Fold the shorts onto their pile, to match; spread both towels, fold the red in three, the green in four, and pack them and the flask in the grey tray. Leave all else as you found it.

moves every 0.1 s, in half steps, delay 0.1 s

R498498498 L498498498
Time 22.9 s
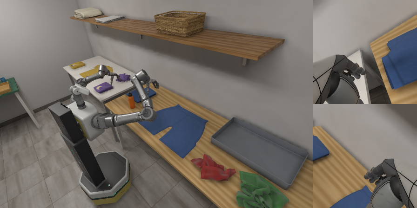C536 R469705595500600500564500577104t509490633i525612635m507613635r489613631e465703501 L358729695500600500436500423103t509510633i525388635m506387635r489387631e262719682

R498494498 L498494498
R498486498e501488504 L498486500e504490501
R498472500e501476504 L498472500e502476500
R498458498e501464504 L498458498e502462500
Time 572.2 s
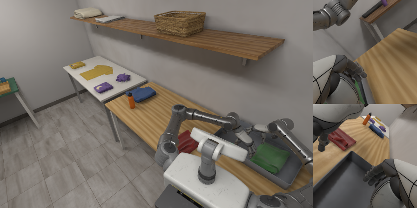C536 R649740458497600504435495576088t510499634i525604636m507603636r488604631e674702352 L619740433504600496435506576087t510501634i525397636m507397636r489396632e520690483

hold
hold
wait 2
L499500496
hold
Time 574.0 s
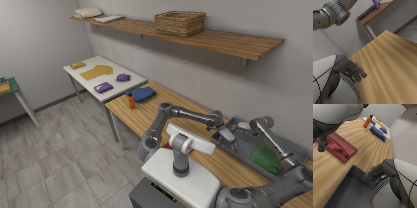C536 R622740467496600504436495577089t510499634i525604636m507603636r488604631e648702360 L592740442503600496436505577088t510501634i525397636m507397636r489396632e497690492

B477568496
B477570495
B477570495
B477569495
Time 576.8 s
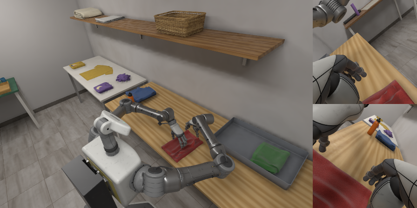C536 R546751494497600503440496580092t510497634i525605636m506605636r488605631e567707386 L515751471503600496440504580091t510502634i525395636m507395636r489395632e420696524

R477574504t500504501i499497501m500499500 L480574511
R479570503498504498500t500500499i500501500m500501500 L480572509502502502500e488534496
R483558503t500503500i500498500m500499500 L485558508502502500500
R488540502t499508501i500495500m500497500 L489540506502502500500
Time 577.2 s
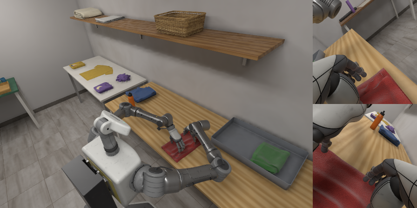C536 R542766495498600502442498581090t510498634i525604636m506605636r488606631e564716387 L512766473501600497442503581092t510503634i525395636m507395636r489394632e416704524

R492522499t500498500i500501500m500501500 L493520503
L496506499
hold
Rt500498499 L498498498
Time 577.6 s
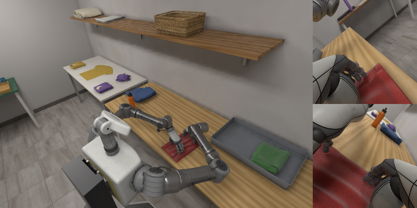C536 R541771495499600502442498581091t510498635i525605636m506606636r488606631e562719387 L511771474501600498442503582092t510503634i525395636m507395636r489394632e416707523

hold
hold
R500498500
hold
hold
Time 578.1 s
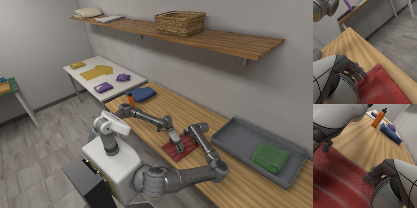C536 R541771495499600502442497581092t510497634i525605636m506606636r488606631e562719387 L511771474501600498442503582092t510503634i525395636m507395636r489394632e416707523

hold
R500502498 L498502498
R500506498 L498506498
R498512498 L498512498
R496514499 L498516500
R498516500 L498518500
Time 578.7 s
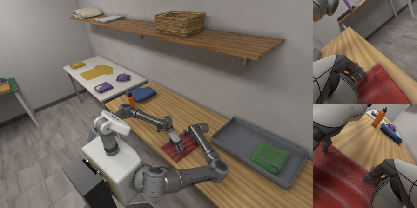C536 R541772495499600502442497581092t510497634i525605636m506606636r488606631e562720387 L511772474501600498442503582092t510503634i525395636m507395636r489394632e416707523

R498516498 L498516500
R498514498 L498514500
R498510498 L498510500t500498500i500501500r500502500
R498508500 L498506498t500494501i499504501m500502500r500505500
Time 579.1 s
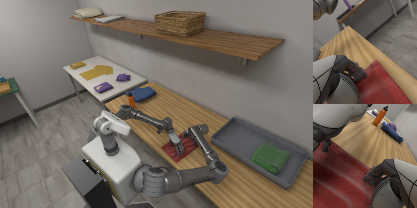C536 R541775495499600502442498581093t510496634i525605636m506606636r488606631e561721388 L511775474502600498442503582092t510503634i525395636m507395636r489394632e416710523

Ri500500499 Lt500490501i499506501m500503500r500505500
Rm501499499 Lt500491501r500504500
R498504498 L498504500t500493501
Rt500502501m501499500 Lt499497500i500502500r500502500
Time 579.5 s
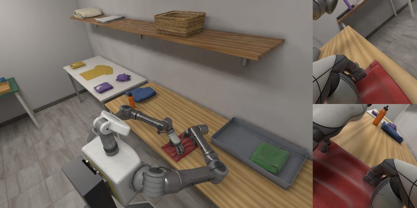C536 R541776495499600502442498581094t510495633i525605635m506606635r488606631e561722388 L511776474502600498442503582085t510499635i525398636m507397636r489399632e416710522

Rt501504500i500498500m500498500r500498500 Lt499497500
Rt500506501i500496501m500497501r500495500 Lt500492500i500504500m500503500
Rt500511501i500493501m500496500r500493500 Lt500491501i500505501r500501500
Rt501515502i499491502m500495501r500494500 Lt500492500i500504500m500503500r500502500
Rt500515501i499492501m500495500 Lt500493500i500504500m500503500r500503500
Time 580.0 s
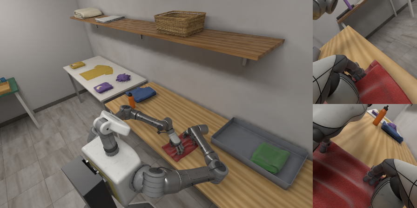C536 R541776495499600502442498581088t510499634i525602636m507603635r488600631e561722388 L511776474502600498442503582080t511496635i525400636m507398635r489401632e416710522

Rt500518500i499490500m500494500r500497500 Lt500491500i500505500m500504500
Rt500518500i500490500m500494500 Lt500489500i499507500m500505500r500503500
Rt500518499i500489500m500493500r500496500 Lt500490500m500505500r500503500
Rt500512499i500492500m500494500r500495500 Lt500491500i500507500m500505500r500504500
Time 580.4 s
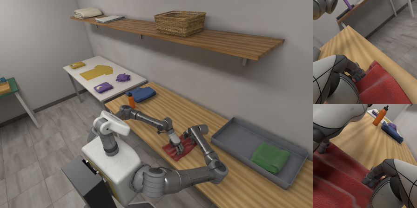C536 R541776495499600502442498581064t512514635i525592636m507597635r488597631e561722388 L511776474502600498442503582070t512490635i525405636m507402635r489404632e416710522

Rt499503499i500497499m500497500r500497500 Lt500494499m500505500r500505500
Rt498495499i500501499m500498500r500498500 Lt499496499
Rt498488500i500507500m500502501r500503500 Lt499499499i500501499m500501500r500501500
Rt499493500i500501500m500497500r500497500 Lt499503500i500499499r500498500
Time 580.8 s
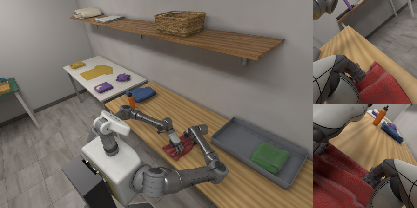C536 R541776495499600502442497581057t513518634i525589635m507593635r488593631e561722388 L511776474502600498442503582063t512487634i525409636m506407635r489409632e416710522

R500504498502502500500t498490500i500504500m500500501r500501500 Lt499505500i500498500r500497500
Rt499494500i500501500m500498500r500498500 Lt500503500i500500501m500502500r500499500
Rt499494500i500501500 Li500501500
R500504498500500502500t500499500i500499500m500498500r500498500 Lt500499500r500502500
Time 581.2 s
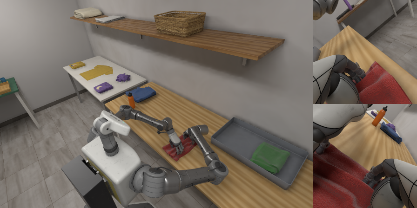C536 R541776495499600503442497582066t512510634i525592636m507593635r488593631e561722387 L511776474502600498442503582065t512489634i525408636m506407635r489407632e416710522

Rt500504500r500496500 L496504499498500500500i500499499m500501500r500503500
Rt501514499i499493500m500496500r500495500 Lt501489500i500504500m500503500r500505500
Rt502526497i499486499m499492499 Lt502477497i499511499m500507499
R498504498t503534493i499481498m499489498r500496500 Lt503466493i499518498m500511498
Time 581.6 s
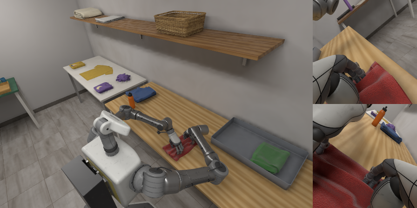C536 R541776495498600503442496582058t513516634i525589636m507591635r488588631e561722387 L511776474502600497442503582061t513486634i525410635m506408635r489411632e415710522

Rt502528493i499482497m500488498r500494500 Lt503468492i499518498m500512499r500504500
Rt500515496i499488498m500491499r500494500 Lt501482496i500513499m500510500r500507500
Rt498502500i500495499m500495500r500496500 Lt499497500i500507499m500508500r500509500
Rt497490503i500501501m500499501 Lt498502502i500504500r500509500
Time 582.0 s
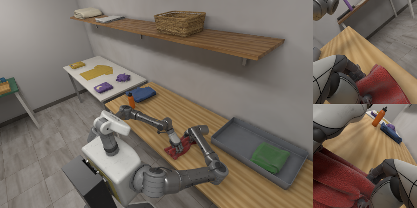C536 R541776495498600503442496582023t517539630i524576634m507580634r489582631e561722387 L511776474502600497442504582020t517459630i524425634m506420634r489417632e415710522

R500502498502500500500t497482504i500505501m500502501r500501500 L498502498500500500500t498506502i500501500m500502500r500504500
Ri500503501m500500501r500498500 Lt497511503i500498501m500500501r500501500
Rt498488502i500503501 L498502500498500500500t497515503i501495501m500498501r500497500
Rt499496501i500500501 Li501497501m500500501r500499500
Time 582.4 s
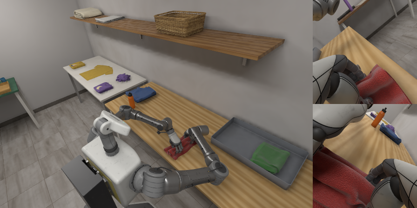C536 R541776495497600504442495582039t514524634i525579635m507580635r489581631e561723387 L511776474503600497442504582026t516467632i524425635m506422635r489422632e415710522

Rt500501500r500497500 Lt498511502i501497501
Rt501508499i500496499m500499500r500494500 Lt499504501i500500501r500503500
Rt502518496i500491498m500495499 Lt500499500r500504500
R498506498502500502500t502527493i499486496m500493498 L496504499498500498500t501491498i499505499m500502499r500506500
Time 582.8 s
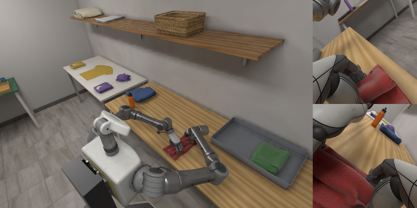C536 R541776495497600504442495582036t515526634i525577635m507580635r489577631e561723387 L511776474503600496442505581035t514474634i525423636m506422635r489423632e415711522

Rt503528491i499484496m500491498r500497500 Lt502482496i499510498m500505499
Rt502523491i499485496m500491498r500497500 Lt502473492i499515496m500508498
R501504496500500500500t501521492i499485496r500496500 L498504498t502473490i499515495m500508498r500502500
R501504496t501520492i498484496m499491498r500496500 L498504498498500500500t502477491i499514495m500509498r500503500
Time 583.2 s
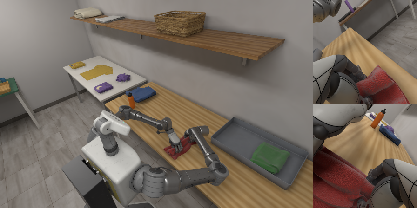C536 R541776495496600505442493581018t517540631i525572634m507575634r489574632e561723386 L511776474504600495442506581016t517461631i524431634m506427634r489427632e414711522

R501504496502500500500t501521492m499491498r500496500 Lt501479492i499513496r500504500
Rt502521491i498483495m499490498r500496499 L498504500498500500500t501479491
Rt502523491i498483495r500496499 L498504500498500500500t502479491i498514496m500507498r500504499
R500506498500500502500t502523490i498482494m500490497r500496499 L496504499498500498500t502478491i498515496m500508498
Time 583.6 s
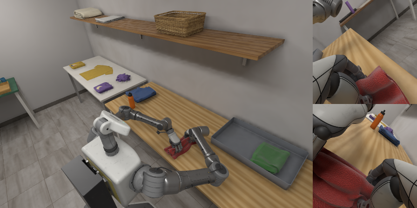C536 R541776495496600507442492581016t517540632i524571635m506573635r489571632e561724385 L511776474504600494442507581012t517459631i525431634m506429634r489430632e414711522

Rt502523491r500496500 Lt502479491r500504499
R500506498500502500500t502523491m500490497r500496500 Lt502479492
Rt502523491i499483495 L498504498t501481493i499514496r500504500
Rt502524490i499482494r500496499 Lt502478491i498516495m499508498
